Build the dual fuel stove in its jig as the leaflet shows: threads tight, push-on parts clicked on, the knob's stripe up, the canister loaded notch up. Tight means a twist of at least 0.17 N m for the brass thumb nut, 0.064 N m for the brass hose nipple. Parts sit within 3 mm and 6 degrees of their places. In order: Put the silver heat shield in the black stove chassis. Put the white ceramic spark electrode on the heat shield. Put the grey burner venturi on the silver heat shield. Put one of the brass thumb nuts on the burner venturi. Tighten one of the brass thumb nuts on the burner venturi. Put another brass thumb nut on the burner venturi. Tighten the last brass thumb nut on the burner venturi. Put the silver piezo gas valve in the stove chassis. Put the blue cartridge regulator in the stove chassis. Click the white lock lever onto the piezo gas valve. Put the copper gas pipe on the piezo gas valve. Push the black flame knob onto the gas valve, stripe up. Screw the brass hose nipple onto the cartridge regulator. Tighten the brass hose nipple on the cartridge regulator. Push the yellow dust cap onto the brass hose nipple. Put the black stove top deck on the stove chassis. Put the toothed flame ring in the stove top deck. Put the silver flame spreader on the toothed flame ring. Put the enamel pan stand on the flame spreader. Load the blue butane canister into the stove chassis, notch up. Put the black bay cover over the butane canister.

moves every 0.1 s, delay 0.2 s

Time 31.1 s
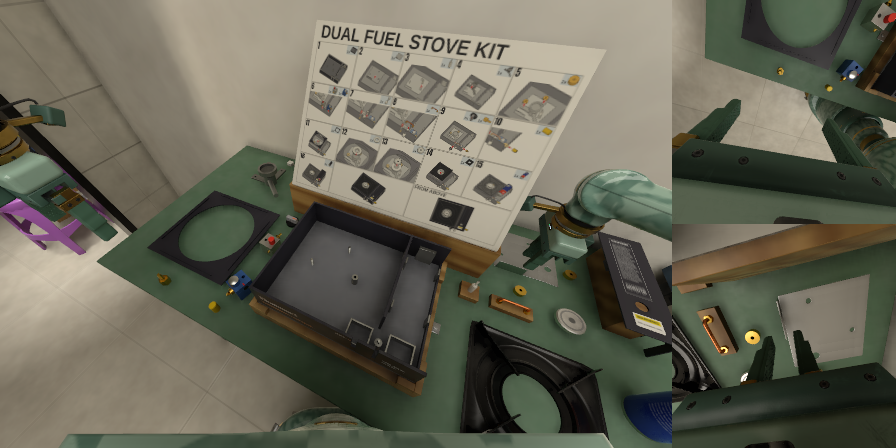C550 R615623325499600500542500591026e635550257 L399575312500600499594499466110e366539250 E500550

R500504500
R499509500500500499500
R499516500
R500521500
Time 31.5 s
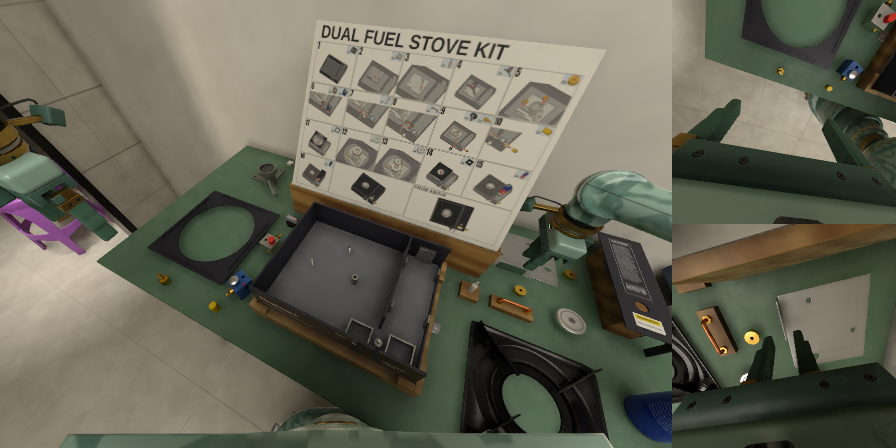C550 R615624325499600500542501591026e635551257 L399575312500600499594499466110e366539250 E500550

R500522500
R500519500
R500513499
R500508499500500500500
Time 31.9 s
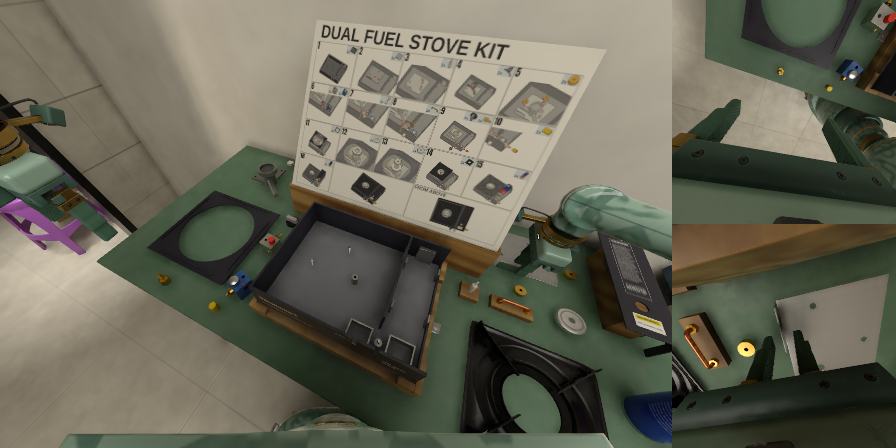C550 R615632325500600499542501591026e634554258 L399575312500600499594499466110e366539250 E500550

hold
R500501500
hold
hold
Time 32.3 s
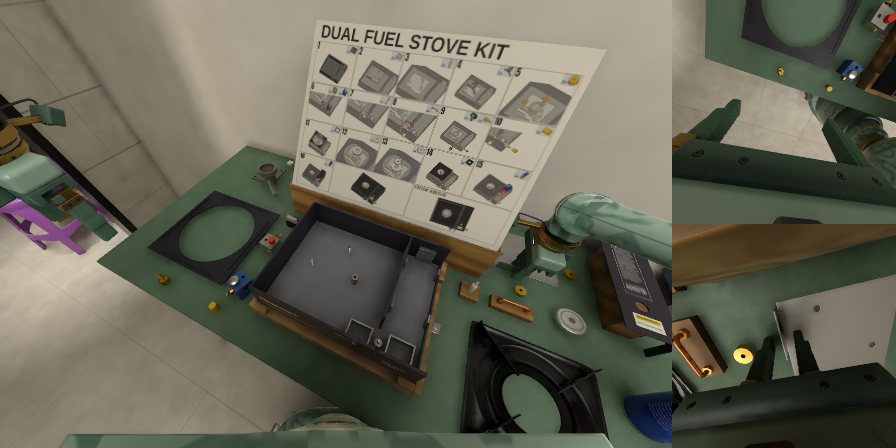C550 R615635324500600499542501591026e633555259 L399575312500600499594499466110e366539250 E500550

R500499500500500500474
hold
hold
hold
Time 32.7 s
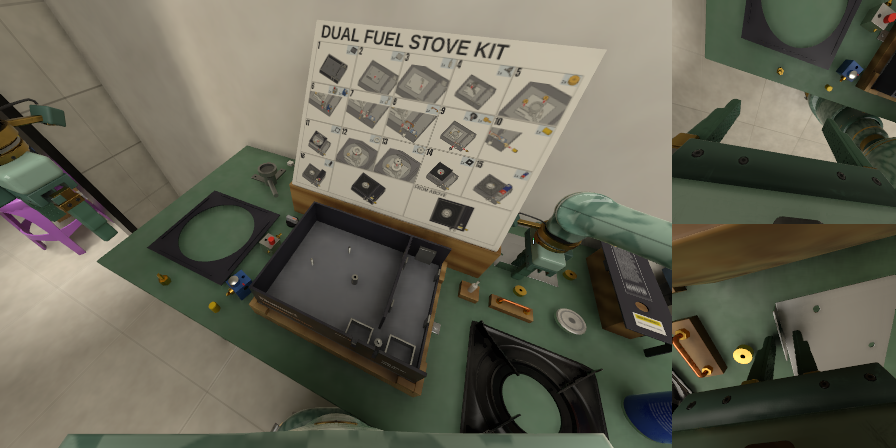C550 R615635325500600499542501591001e633555259 L399575312500600499594499466110e366539250 E500550

hold
R500499499
R500498499
R500494500
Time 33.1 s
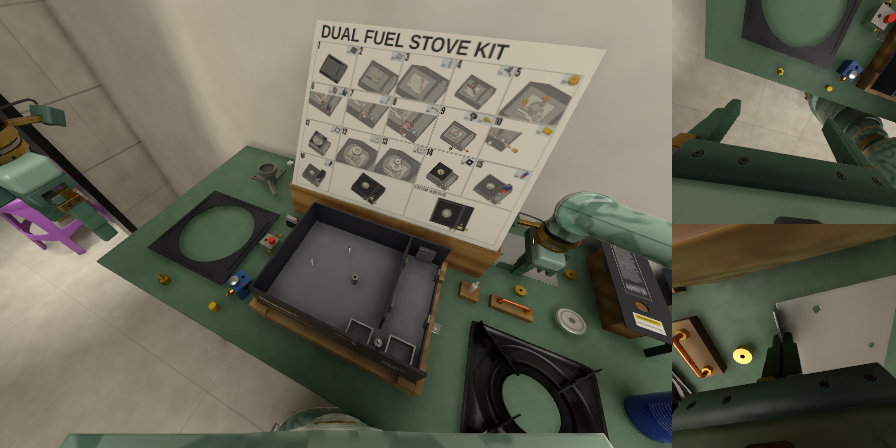C550 R615635325500600499542501591001e633555259 L399575312500600499594499466110e366539250 E500550

R500490500
R500485500
R500482499
R500483500
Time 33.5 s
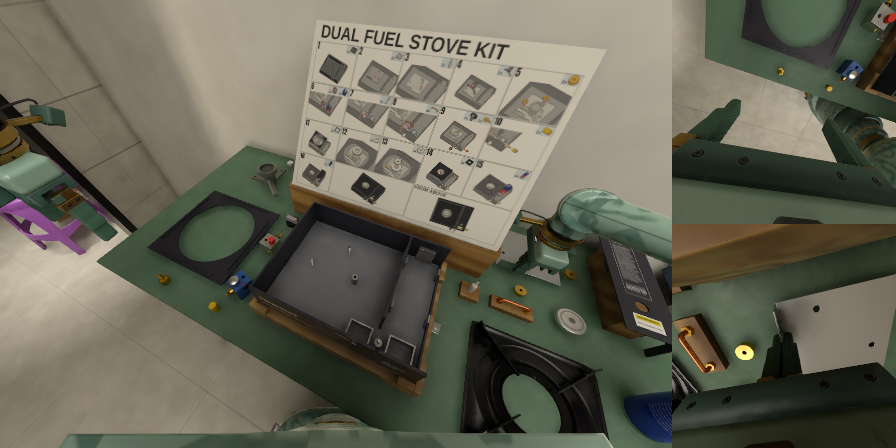C550 R615633324499600499542501591001e633555258 L399575312500600499594499466110e366539250 E500550

R500487500
R500493499
hold
hold
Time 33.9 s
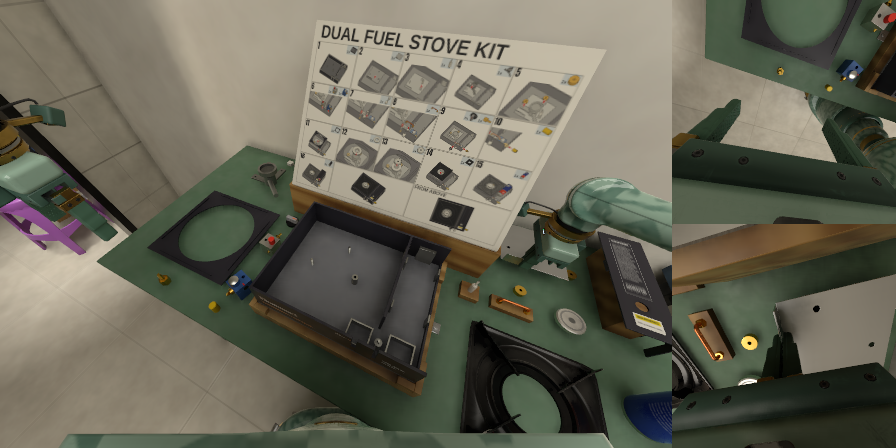C550 R615627325500600499542501591001e634552258 L399575312500600499594499466110e366539250 E500550

hold
R500492494500503499500
R499483487500506499500
R498469477500510500500
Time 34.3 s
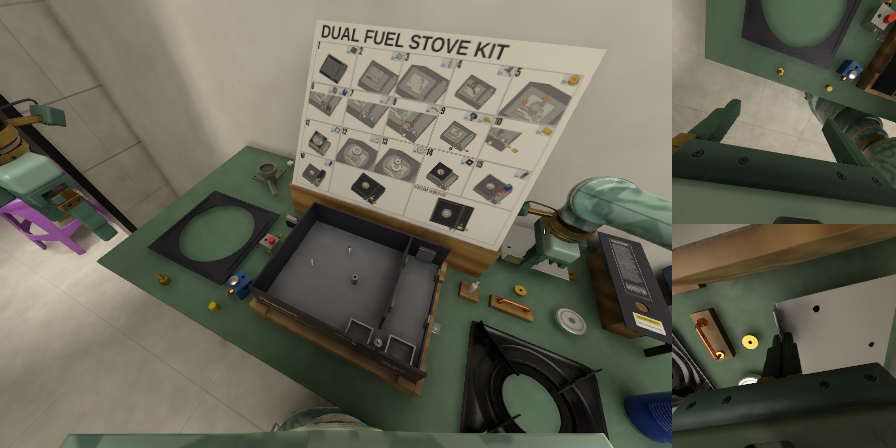C550 R615626324500600499543501590001e634552257 L399575312500600499594499466110e366539250 E500550

R495459469500514500500
R490452464500518500500
R484451464500520500500
R475451467500523501500
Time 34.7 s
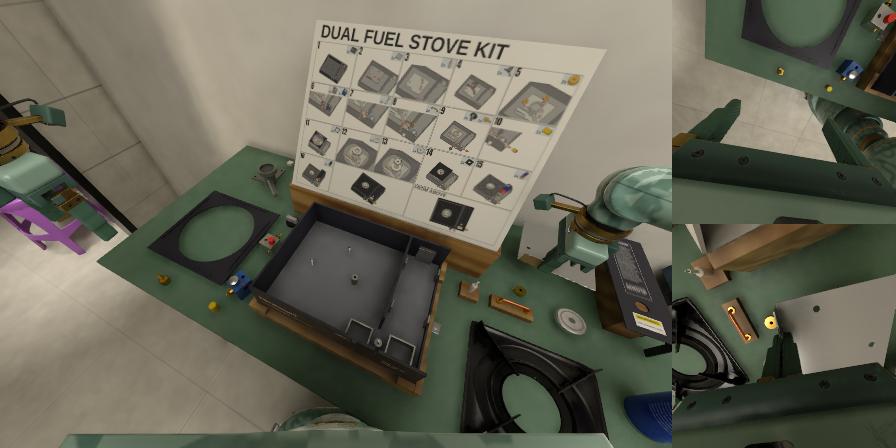C550 R613613314500600499557500582001e638546249 L399575312500600499594499466110e366539250 E500550

R466454472499524501500
R456461479499524500500
R448467485499523500500
R441474492499520501500
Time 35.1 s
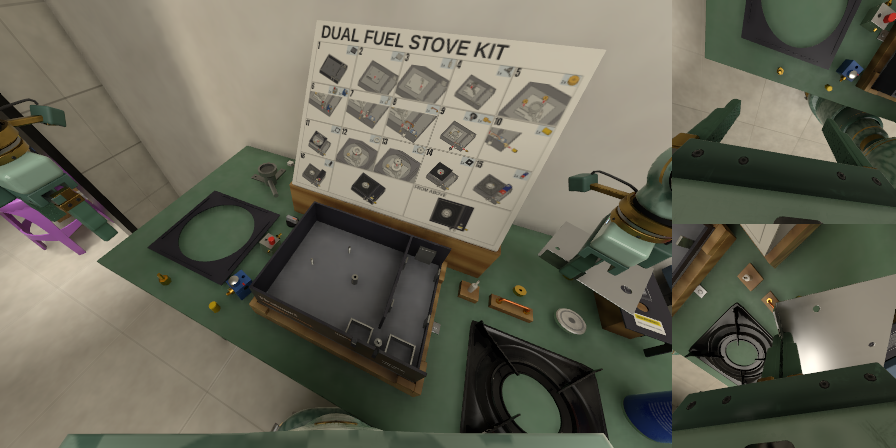C550 R602593301500600500581500559001e640538239 L399575312500600499594499467110e366539250 E500550

R438480498499517501500e486503553
R436487503500514501500
R434491506500511500500
R433496508499506501500
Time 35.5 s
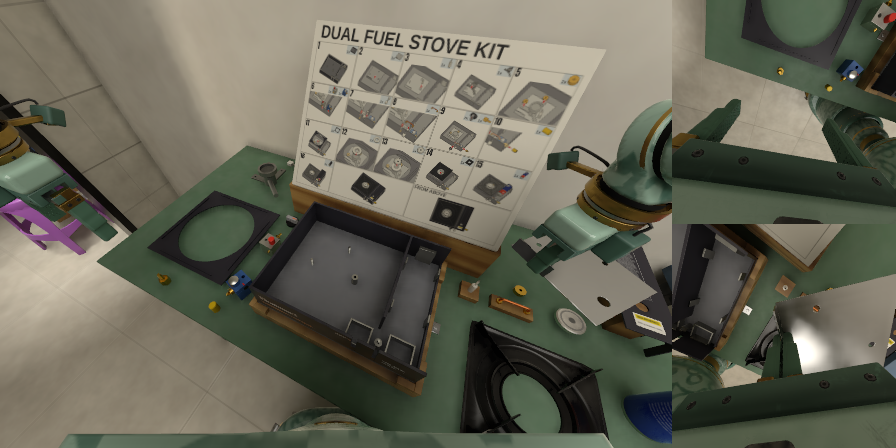C550 R578583299500600499594500534001e637540254 L399575312500600499594499466110e366539250 E500550

R433499509500503501500
R434504508500499501500
R434507507500495501500e446505551
R434510507500490501500e443511544
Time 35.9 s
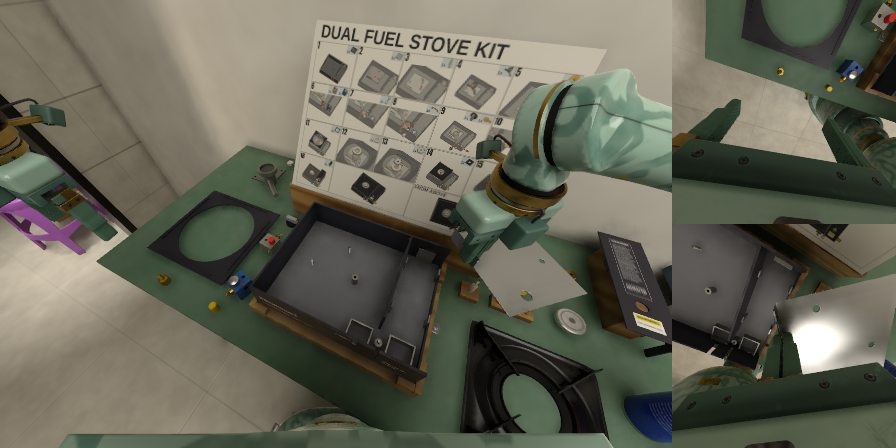C550 R551582302500600499597500526001e622539280 L399575312500600499594499466110e366539250 E500550

R435514506501485501500e440515537
R436520504501480501500e440521529
R439525502500476501500e441528521
R443531503500473501500e443536512
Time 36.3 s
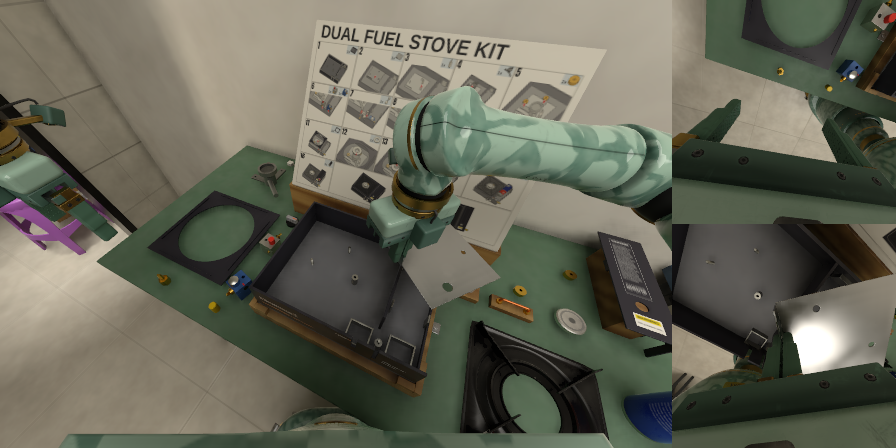C550 R524587305500600499591500542001e599542299 L399575312500600499594499466110e366538250 E500550

R446537503501470500500e446544504
R454541505501469501500
R462542506501471501500
R475534506501478501500
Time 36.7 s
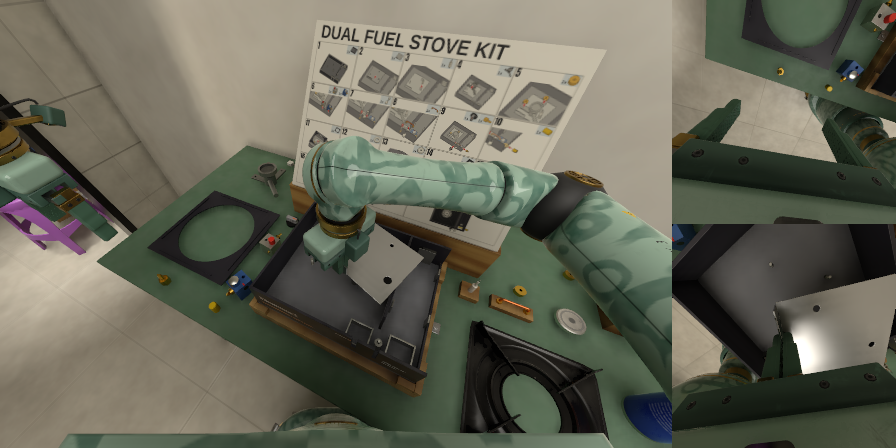C550 R501601306500600499567501574001e575556305 L399575312500600499594499466110e366539250 E500550

R484524505501485500500
R492512503501492500500
hold
hold
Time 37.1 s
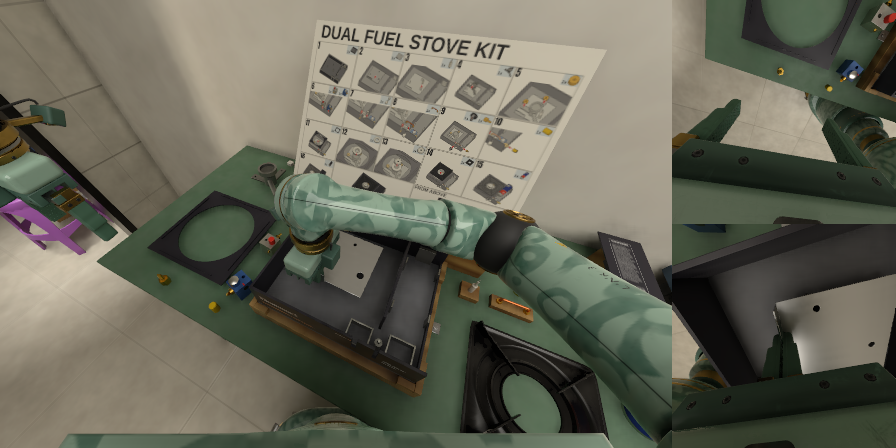C550 R491614309500600499543501590001e562571301 L399575312500600499594499466110e366539250 E500550

hold
R497502500
R495504500
R496505500
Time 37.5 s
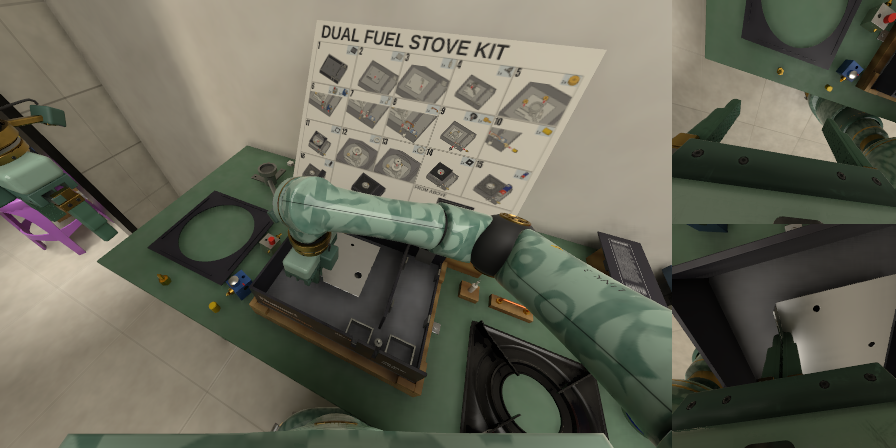C550 R491614309500600499543501590001e562571301 L399575312500600499594499466110e366539250 E500550

R499506499
R500509499e499511495
R500512500
R500512500
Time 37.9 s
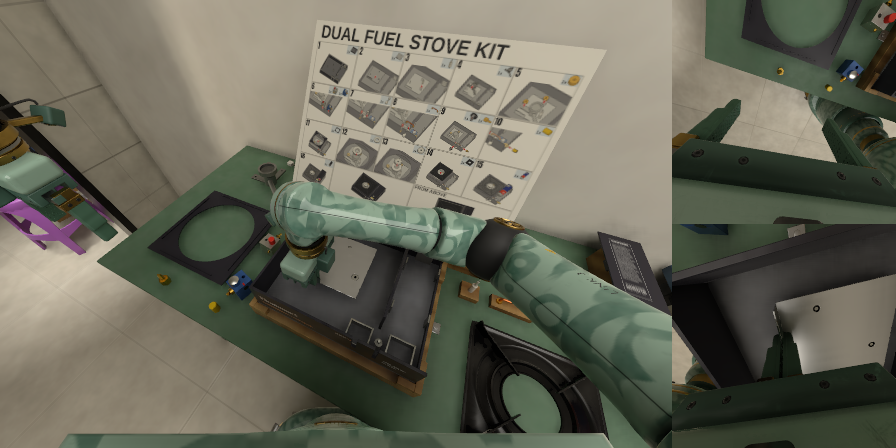C550 R489617309500600499543501590001e561573300 L399575312501600499594499466110e366539250 E500550

R500510500
R501507499
R500504499
hold
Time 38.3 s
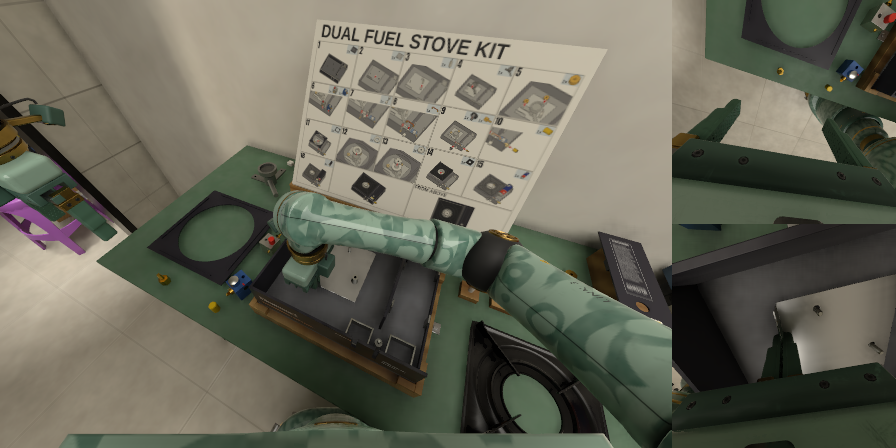C550 R489622309500600499543501590001e560577297 L399575312500600499594499466110e366539250 E500550

hold
R500500500500500500515
R500498500
R500493499
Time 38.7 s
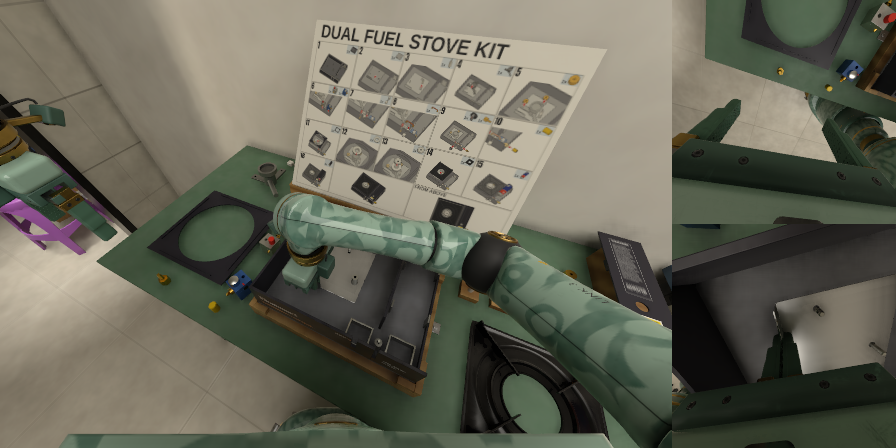C550 R489622309500600499543501590006e560578297 L399575312500600499594499466110e366539250 E500550

R501488499
R501481499
R500476500
R500478500
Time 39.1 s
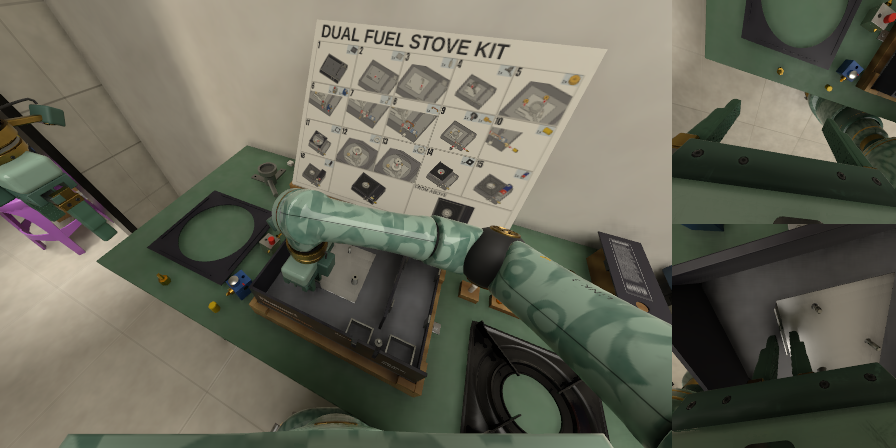C550 R489619309500600499543501590016e560576298 L399575312501600499594499466110e366539250 E500550

R500485500
R500492500
hold
hold
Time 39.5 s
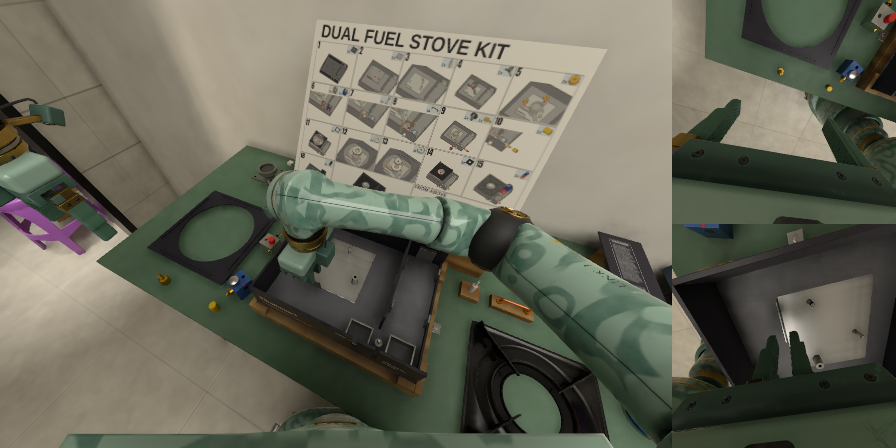C550 R489611309500600499543500590016e561569302 L399575312501600499594499466110e366539250 E500550

R501498499500500500518
R501497499
R500496500e500501499
R500497500
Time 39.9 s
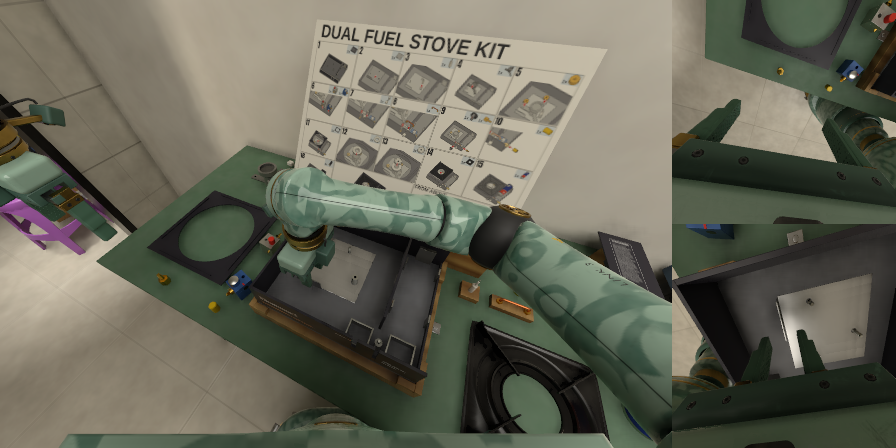C550 R489610309500600499543501590034e561568302 L399575312501600499594499466110e366539250 E500550

hold
hold
B500500499
B501504492
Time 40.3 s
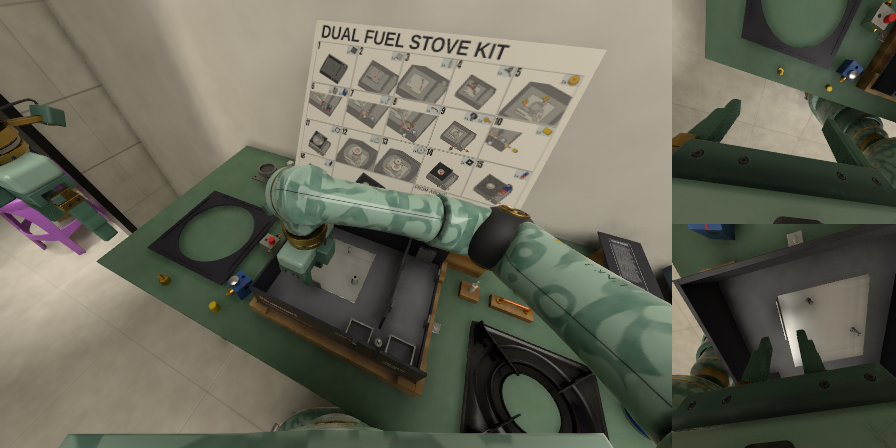C550 R489610309500600499543501590034e560568302 L399575312501600499594499466110e366539250 E500550

B502511478
B503519462
B505527448
B506532438
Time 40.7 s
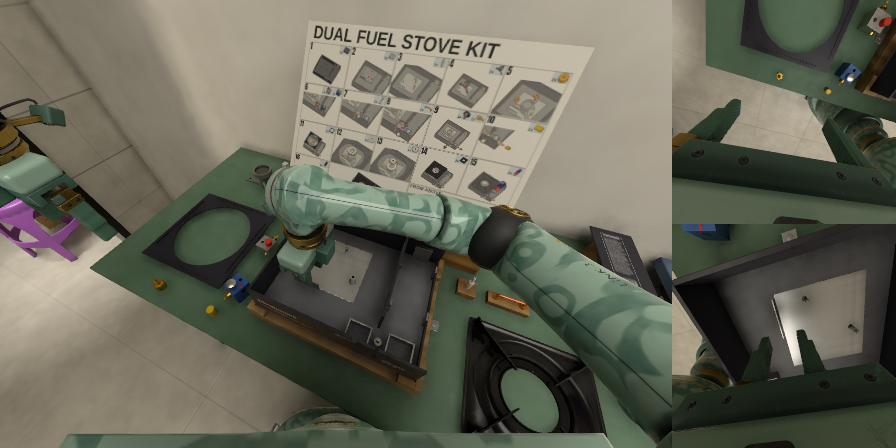C550 R489610309500600499543501590034e560568303 L399575312500600499594499467110e366539248 E500550

B507536429
B508536427
B508535429
B506533434
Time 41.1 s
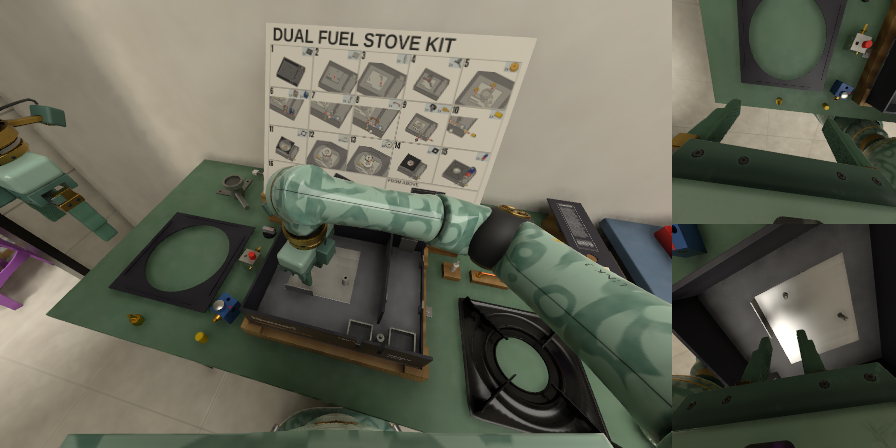C550 R489610309500600499543501590034e560568303 L399575312501600499594499466110e367539246 E500550

B505529442
B504522457
B503515471
hold
